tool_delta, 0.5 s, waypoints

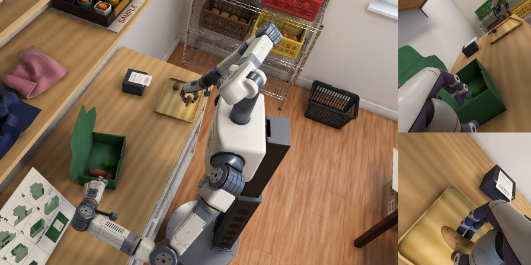R 162 1424 1292, 3 100 2, -99 2 14, 24, tips 15 25 124, 23 65 125, 6 65 125, -10 40 58, -22 41 53. L -194 1385 705, 3 90 44, -7 44 -90, 34, tips 15 -22 124, 23 -71 125, 6 -72 126, -10 -40 66, -21 -39 59. Base. Camera 2366, 12 79 60, 99 -15 0

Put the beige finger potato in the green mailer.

R603586462500498445485t501513496i499493498m500494498r500502498l500501498 L500500500500500500499t500500500i500500500m500501499r500500500l500500501 B500500500
